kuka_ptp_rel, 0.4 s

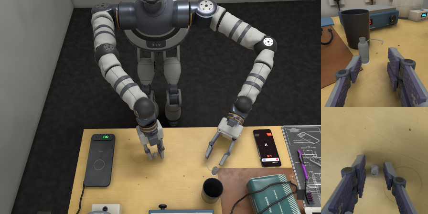R joints 127 -5 69 36 -71 -72 18, 622 1 26, 24 10 -96, 36 -93 0, 30. L joints 103 59 87 90 -79 0 160, 644 223 34, 82 -51 -26, -53 -85 -1, 44. Torso joints 341. Camera 1020 60 936, -55 -4 -83, 0 100 -4

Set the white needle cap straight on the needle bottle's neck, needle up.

R: PTP_REL {A1 -0.14, A2 0.01, A3 -0.02, A4 -0.09, A5 0.00, A6 0.05, A7 -0.08}
L: PTP_REL {A1 -8.18, A2 -4.84, A3 13.62, A4 -8.01, A5 16.39, A6 -7.69, A7 -22.29}
L: GRIP(44.4)
